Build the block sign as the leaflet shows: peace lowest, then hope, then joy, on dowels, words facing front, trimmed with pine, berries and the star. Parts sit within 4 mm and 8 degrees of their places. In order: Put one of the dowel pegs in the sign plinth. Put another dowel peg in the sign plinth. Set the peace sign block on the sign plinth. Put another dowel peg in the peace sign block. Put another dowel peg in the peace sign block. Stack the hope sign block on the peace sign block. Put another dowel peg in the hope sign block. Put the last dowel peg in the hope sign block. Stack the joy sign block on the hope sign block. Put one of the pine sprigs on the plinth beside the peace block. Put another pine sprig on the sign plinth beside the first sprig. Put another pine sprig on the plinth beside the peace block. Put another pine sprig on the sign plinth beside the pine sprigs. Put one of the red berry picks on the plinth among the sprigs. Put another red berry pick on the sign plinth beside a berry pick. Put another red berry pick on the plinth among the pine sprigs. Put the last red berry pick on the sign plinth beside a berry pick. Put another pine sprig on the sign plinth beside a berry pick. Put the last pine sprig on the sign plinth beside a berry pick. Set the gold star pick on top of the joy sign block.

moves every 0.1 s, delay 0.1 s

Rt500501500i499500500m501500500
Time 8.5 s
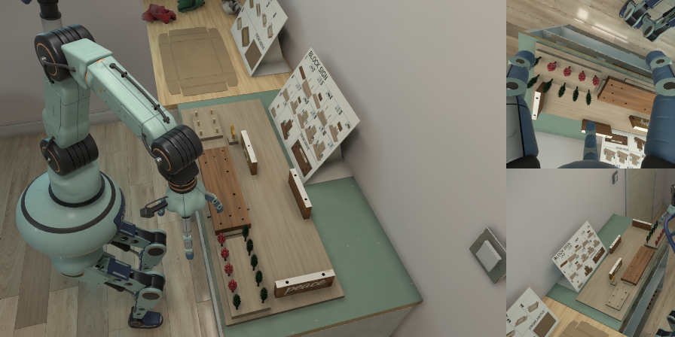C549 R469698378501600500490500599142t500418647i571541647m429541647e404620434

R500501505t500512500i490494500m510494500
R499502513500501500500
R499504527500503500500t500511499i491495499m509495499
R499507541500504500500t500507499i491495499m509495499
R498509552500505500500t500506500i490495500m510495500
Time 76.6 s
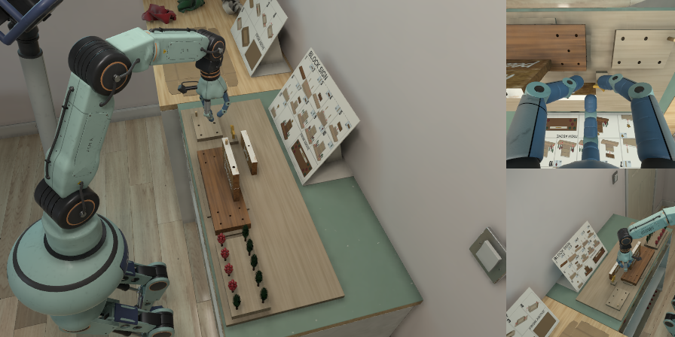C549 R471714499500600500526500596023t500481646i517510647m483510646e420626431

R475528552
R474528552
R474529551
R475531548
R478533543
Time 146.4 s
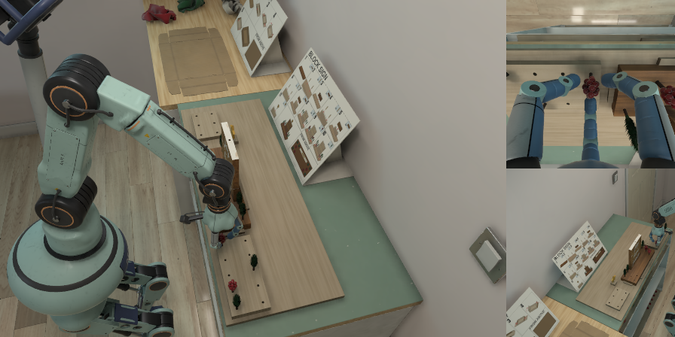C549 R485739395501600500526500597033t500476647i521512647m479512647e419620404

Rt500505500i495497500m505497500
Rt500501500i498499499m502499499
Rt500507497i490494495m510494495
Rt500515492i480489488m520489488
Rt500523488i472484481m528484481
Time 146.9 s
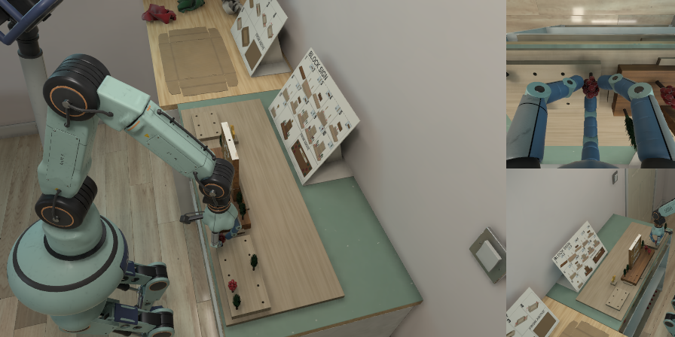C549 R485739395501600500526500597022t500481647i517510647m484509647e419620404

Rt500523487i472484479m529484479
R500496500t500523487i471483479m529484479
R500490500i472483479m528484479
R500484500m527485480
R499480500t500522488i473483480
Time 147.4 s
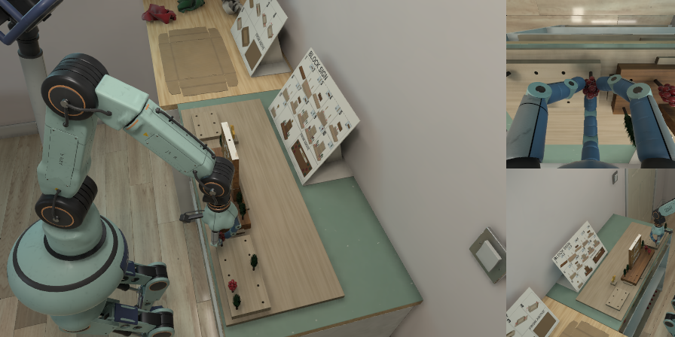C549 R485737395501600500526500597017t500483645i514509645m486507645e417620404

R496477507
R491474518
R484475532
R479481545t500521488i473484481m526485481
R476489553
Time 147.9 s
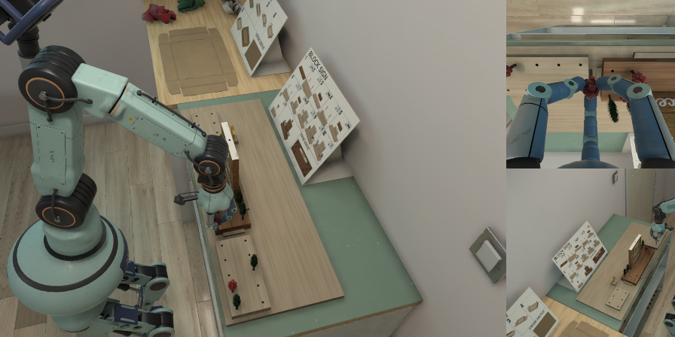C549 R481725403501600500526500597017t500483645i514508645m487507645e406617406

R475495556
R476499556
R477502558
R479503558
R481504559
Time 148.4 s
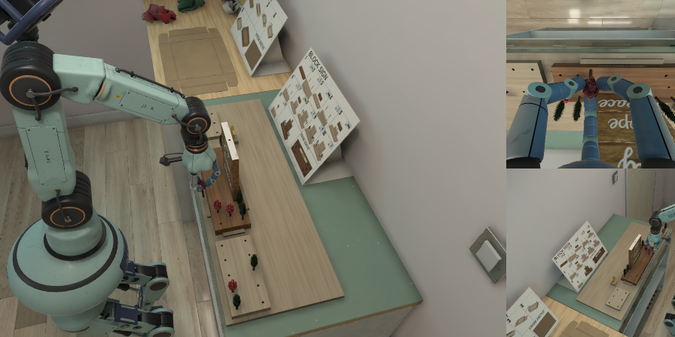C549 R468722432501600499526501597017t500483645i514509645m486507645e398615405

R486505560
R490505561
R499504560
R511503559
R520504550
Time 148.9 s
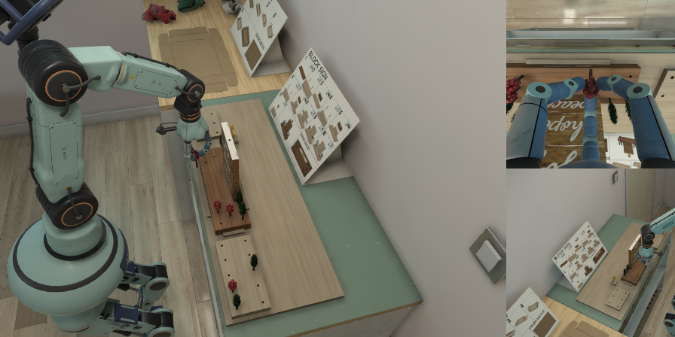C549 R461723464501600499526500597017t500483645i514509645m486507645e407617412

R525505537
R523506524
R517507514i474483480m526486481
R510507506
hold
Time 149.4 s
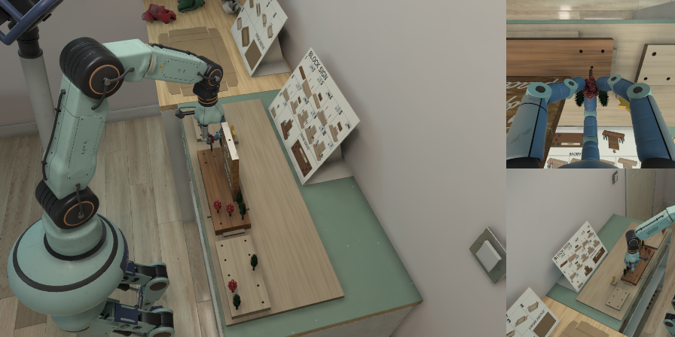C549 R472726482500600500526500597017t500483645i514509645m486507645e419624425

hold
hold
R500508500
R500516500
R500516499
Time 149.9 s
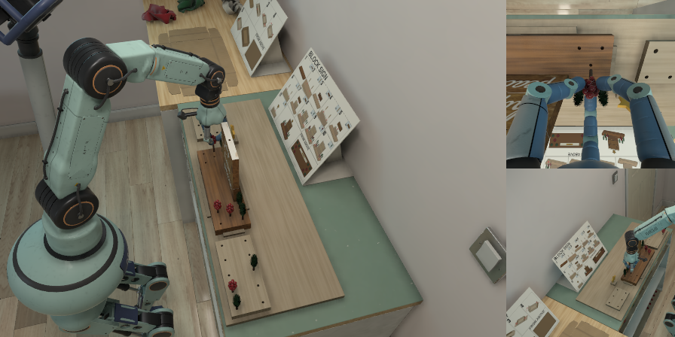C549 R472728483500600500526499597017t500483645i514508645m487508645e420624426

R500511499
R500508500
R500506500
R500504500
hold
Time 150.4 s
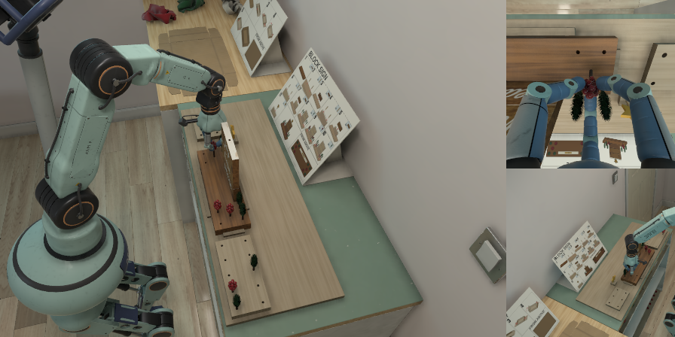C549 R473734482500600500526500597017t500483645i514508645m487508645e422626428

hold
hold
R501504501499500500500
R501508501498500500500
R500508501
R500507501t500517491i479486486m521488487
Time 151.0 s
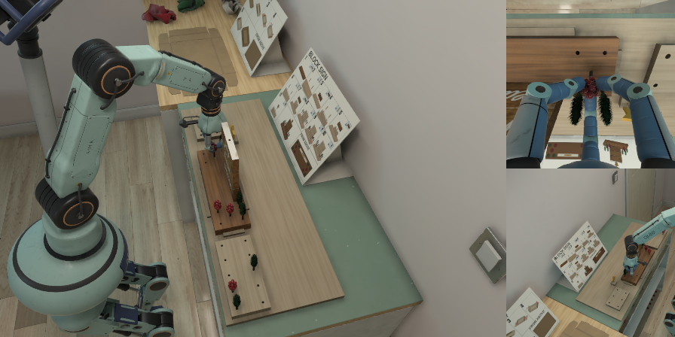C549 R473736483500600499526501597017t500483645i514508645m487508645e423627429

R500503500t500506497i492495496m507496496
Rt500499500i501500500m499500500
R500500500t500497500i503502500m497502500
Rt500495500i504502500m496502500
Rt500493500i506504500m493504500
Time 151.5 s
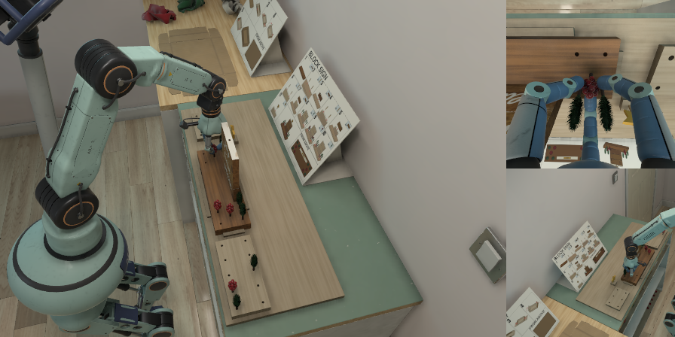C549 R473737483500600499526501597021t500481646i516509646m485508646e424627430

Rm494504501
Rt500497501i504502501
R500498500i501500501m499501501
R500492500t500504499i494496498m506496498
R500484500t500501500i499500500m501500500
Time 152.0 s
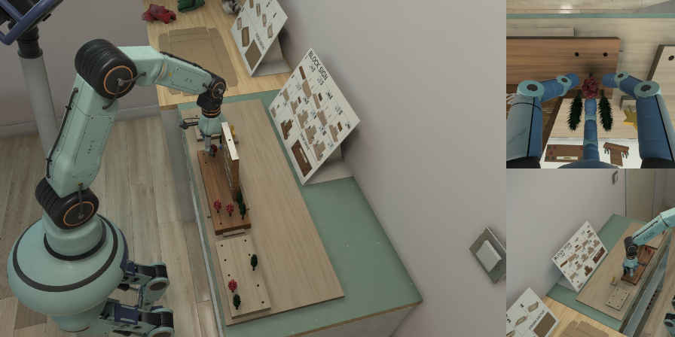C549 R473737483500600499526501597035t500474646i522513646m478513646e424627430

R497475499t500506498i492496497m508496497
R492470496t500499501i502502501m497502501
R480472485i502501501
R471478471500501500500
R474486456m498501501
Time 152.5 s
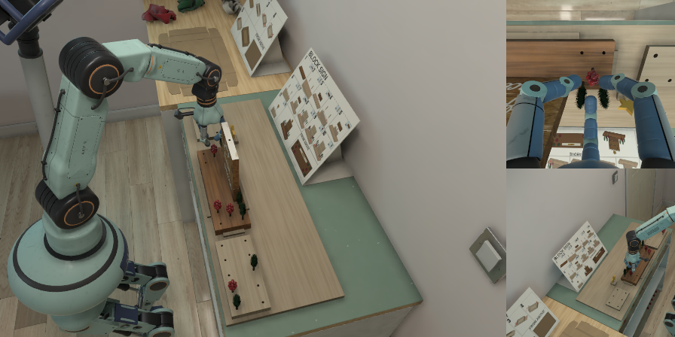C549 R469725480501600499526501597029t500477646i519511646m481511646e417622423

R485494444500502500500
R498499439500503499500
R508502437500503499500
R515503437500503499500
R520503438500503498500
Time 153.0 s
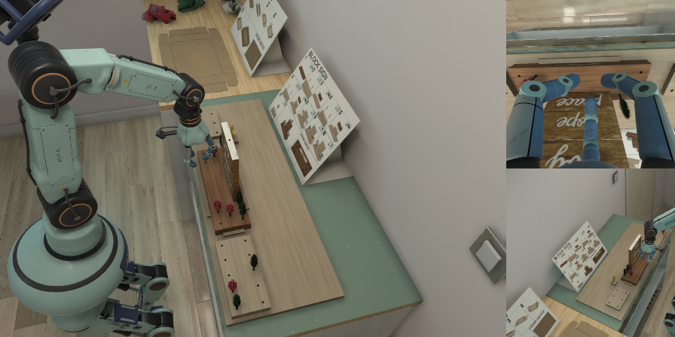C549 R463721451502600501530499595033t500476647i521512646m479512647e401616406

R521503439499503498500
R522503439499503498500
R523503439500503498500
R523503439500503497500
R523503439499503497500
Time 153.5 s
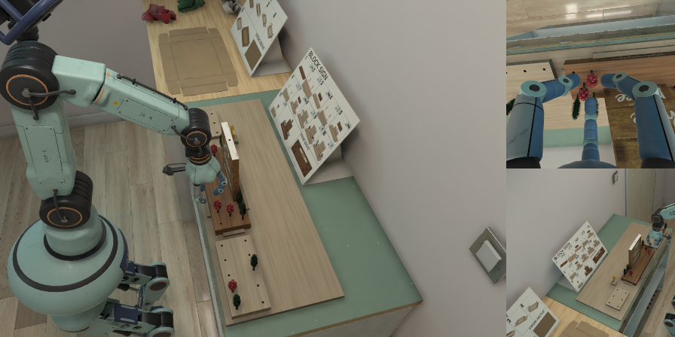C549 R473723421505600502534496594033t500476647i521512646m479512647e398615405

R522502438499503498500
R521502438500503498500
R521502437500503497500
R520504437499503498500
R518507439499502499500
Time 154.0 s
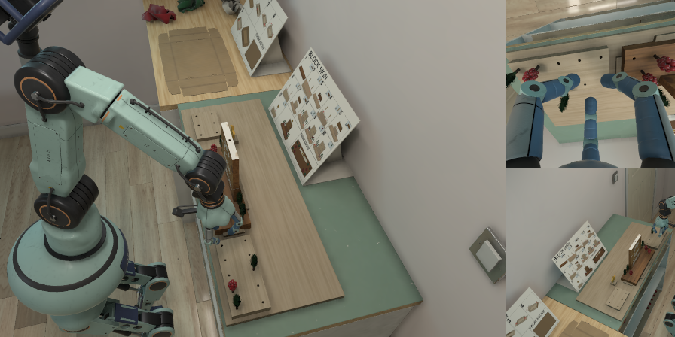C549 R486723386510599504540493592033t500476647i521512646m479512647e408617404

R515513447499501499500
R512518457499501499500
R507524474
R503527489
R501524497
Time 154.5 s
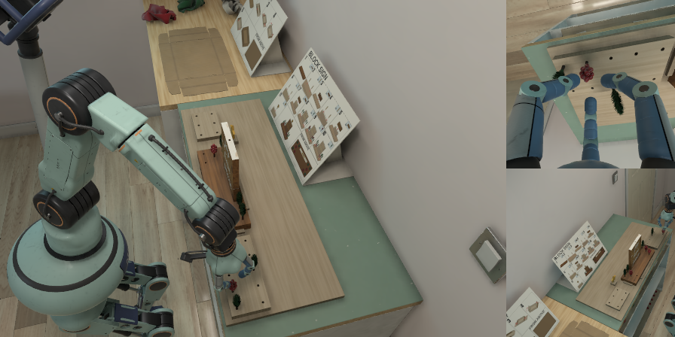C549 R494731361511599504541492591033t500476647i521512646m479512647e423622395

R500518499
R500510500
hold
hold
hold
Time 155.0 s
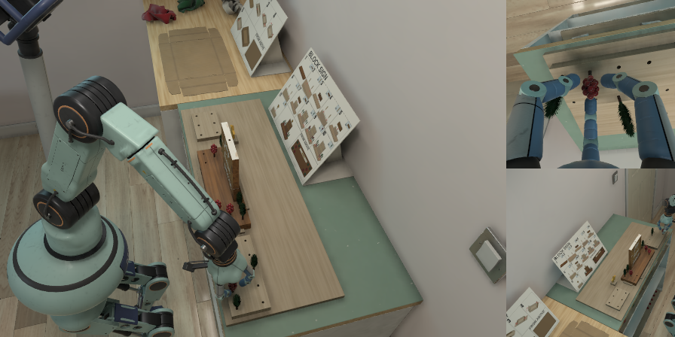C549 R494739360511599503542493591033t500476647i521512646m479512647e427624393

Rt500505500i496498500m505497500
hold
Rt500505500i496498500
Rt500505500i496497500m504497500
Rt500506498i493496497m508495497
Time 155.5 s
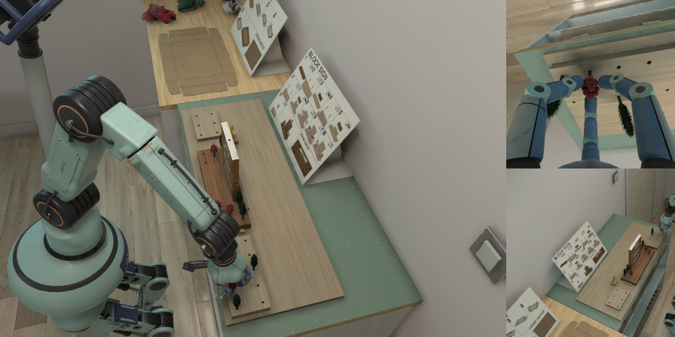C549 R494739360511599503542493591023t500481647i517510646m483510647e427624393

Rt500515492i482489489m519489488
Rt500520488i475486483m526485482
Rt500517491i479488487m522487486
R500496500t500517491i479488487m522486486
R500489500t500518490i477487485m523485484
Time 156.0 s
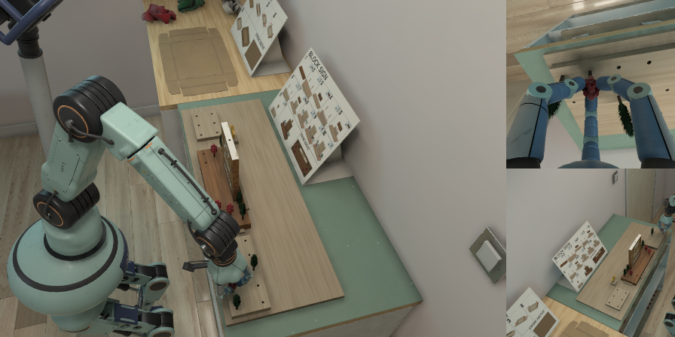C549 R494739360511599503542493591017t500484646i514508645m486509646e427624393

R500482500
R499477501
R497473510
R492468524
R486469539
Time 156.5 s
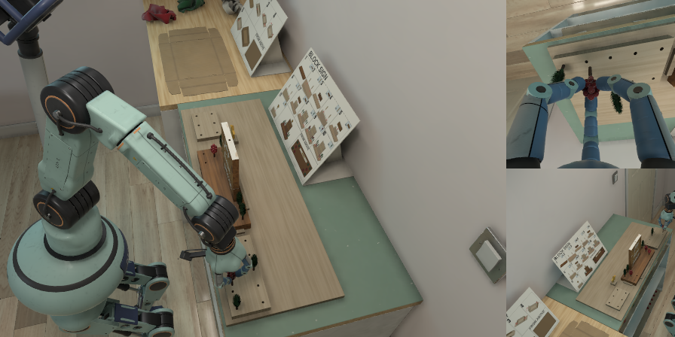C549 R493727363511599503542493591017t500483646i514508645m486509646e421621396

R482473551t500520489i476487484m525484482
R480481559i475486483m526484481
R479489561
R478495563501500501500
R478499564
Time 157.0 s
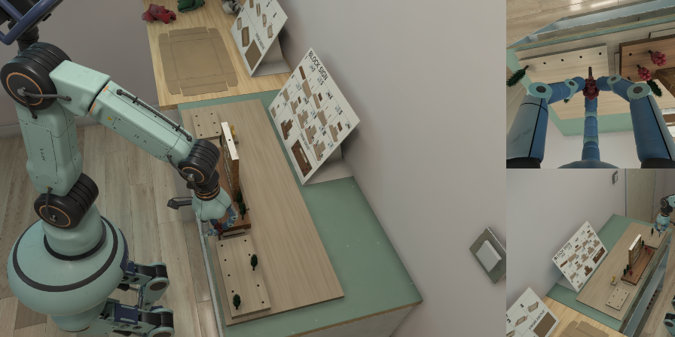C549 R482716392512599502542493591017t500484646i514508645m486509646e401615406

R479503564501500501500
R479505563
R479507564
R480508564i476487484m525483482
R481509565
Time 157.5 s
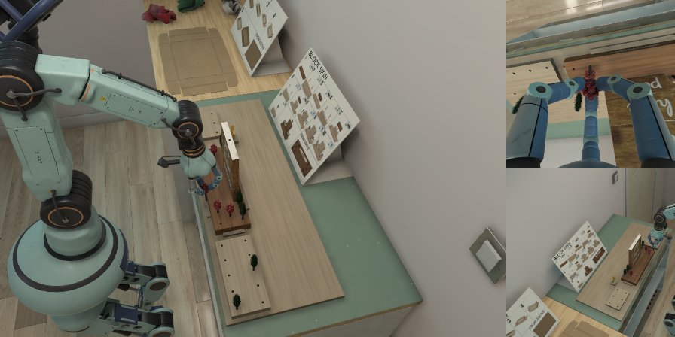C549 R471718427511599502542494590017t500484646i514508645m486509646e391614403

R483509564501500502500
R485510564
R488511565
R494509560
R502508552
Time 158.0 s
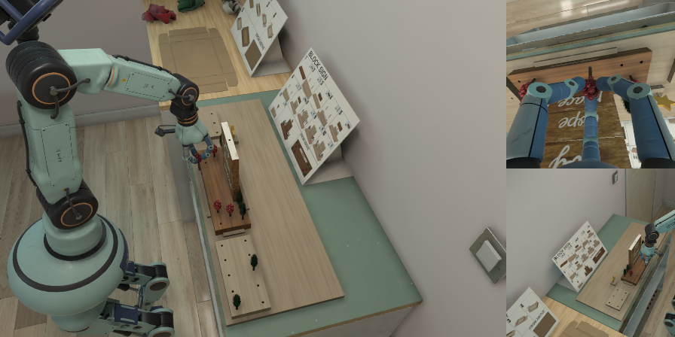C549 R462723461509600501542495590017t500484646i514508645m486509646e402616407

R507508539
R509509523
R508507510
R504504503
R501501501
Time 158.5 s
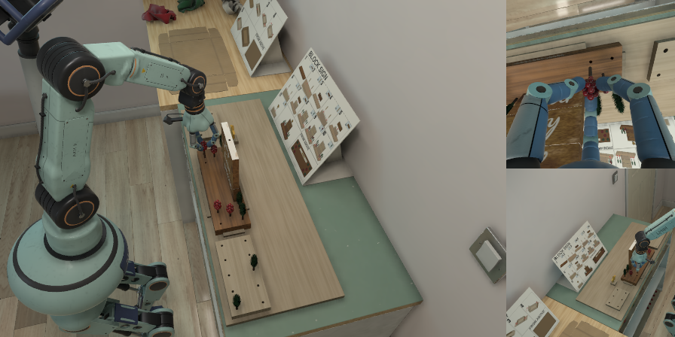C549 R466727475509600502542494590017t500484646i514508645m486509646e411619417

hold
hold
R500508500
R500516500
R500516500
R500510500
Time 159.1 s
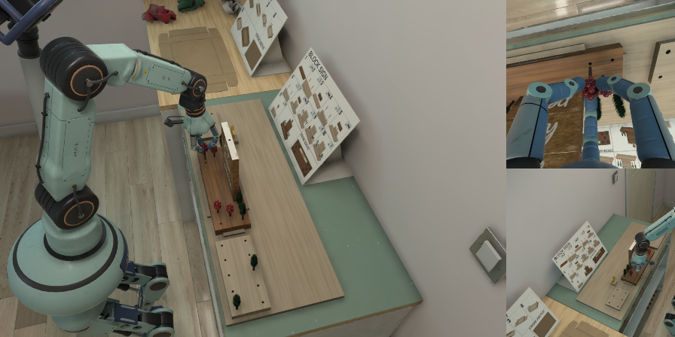C549 R466730475509600503542494590017t500484646i514508645m486509646e413620419

R500507500
R500507500
hold
R500501500
hold
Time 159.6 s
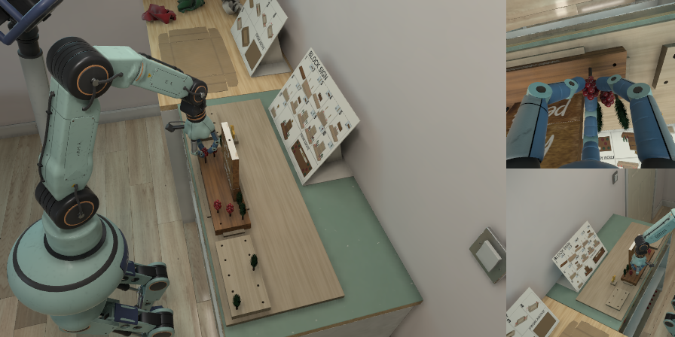C549 R466734475509600503542494590017t500484646i514508645m486509646e414621421

hold
R500504500
R500508500
R500509500
R500507500t500515492i481490489m519486487
Rt500505498i493496497m507495497
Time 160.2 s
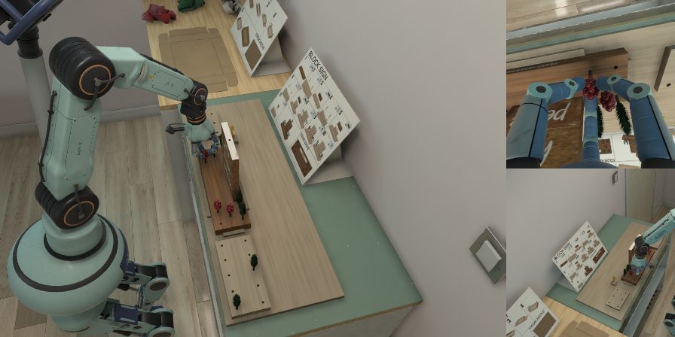C549 R466737475509600503542494590017t500484646i514508645m486509646e415621422

R500500500t500499500i501500500m499501500
Rt500497500i503502500m498502500
R500500500t500496500i504503500m496503500
Rt500493500i507504500m493504500
Ri506503501
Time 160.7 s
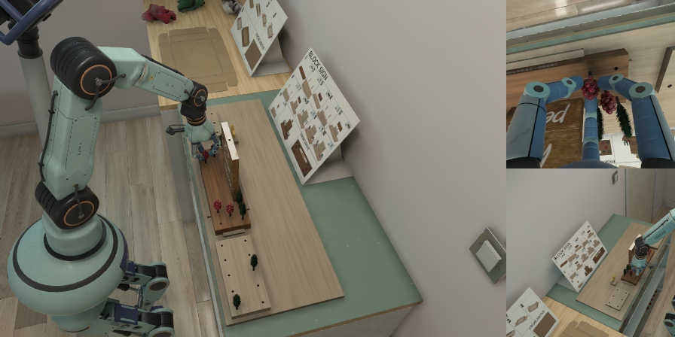C549 R466737475509600503542494590024t500480646i517510645m483510646e416621422

Ri504502501m496502500
R500499500t500499500m500499500
R500492500t500507498i492496497m509494497
R500483500t500502500i498499500m502499500
R497476499t500509497i488493495m511494495
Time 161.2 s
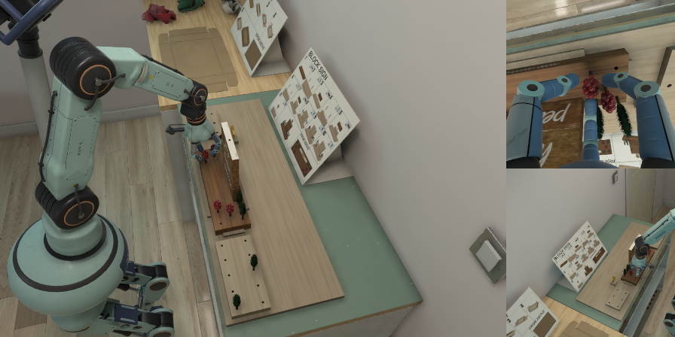C549 R466736475509600503542494590033t500476646i521512646m479512646e415621421

R492473495t500497501i502501501m498501501
R489475481t500498502i503501502m497502502
R489481464t500496502i506503503
R496486449500499501500
R506489440
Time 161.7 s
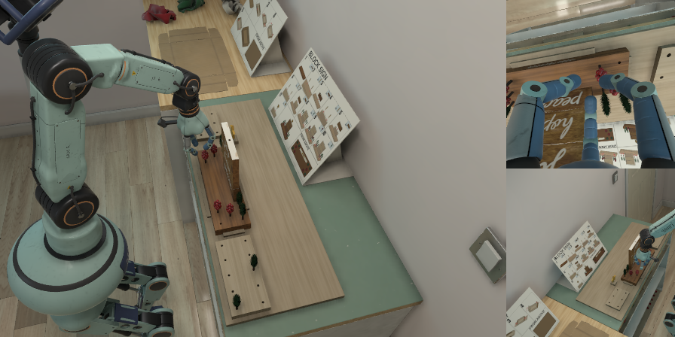C549 R462724467509600503542493590029t500477647i519511646m481511646e405617411

R513491437499498501500
R517493437498498501500
R519495438498497501500
R521495438498497501500
R521496438498497502500
